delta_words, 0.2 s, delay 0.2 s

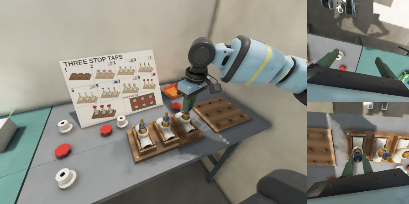R 136 314 363, 0 100 -1, -79 -1 -61, 24. L -320 251 12, 0 100 0, -93 0 -37, 110. Base. Camera 1247, 0 62 78, 100 0 0

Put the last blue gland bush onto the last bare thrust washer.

R down 18 close 24 L right 0 B500500500
